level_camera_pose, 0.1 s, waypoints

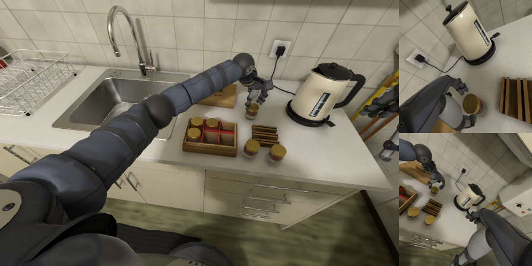R 344 240 210, 0 100 0, 35 0 94, 96, tips 15 -12 123, 21 106 124, 4 106 125, -13 107 122, -28 104 102. L 232 453 546, 0 100 0, -83 0 -56, 54, tips 15 -12 124, 24 -81 126, 6 -82 125, -10 -40 66, -22 -40 59. Camera 531, 0 76 65, 100 0 0
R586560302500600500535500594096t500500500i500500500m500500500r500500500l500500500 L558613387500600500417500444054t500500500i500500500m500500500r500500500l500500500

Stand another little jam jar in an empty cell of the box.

L558616386501600500418500443043t500494500i500507500m500507500l501500499
